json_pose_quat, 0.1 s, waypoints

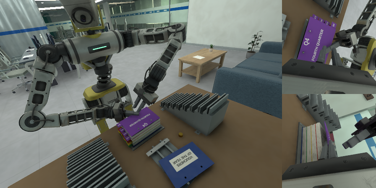R 339 30 88, 69 72 -8, 10 1 99, 1. L 359 25 148, -31 -43 -85, -92 -10 38, 19. Base. Camera 795 -216 544, -71 45 -54, 59 80 -11
{"right": {"position": [0.339, 0.030, 0.088], "rotation": [0.233, 0.299, 0.670, 0.639], "gripper": 0.001}, "left": {"position": [0.359, 0.025, 0.148], "rotation": [0.272, 0.741, -0.614, 0.018], "gripper": 0.019}, "base": [0.000, 0.000, 0.000]}

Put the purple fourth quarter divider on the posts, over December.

{"right": {"position": [0.339, 0.030, 0.089], "rotation": [0.236, 0.295, 0.668, 0.641], "gripper": 0.000}, "left": {"position": [0.360, 0.026, 0.148], "rotation": [0.271, 0.741, -0.614, 0.016]}}
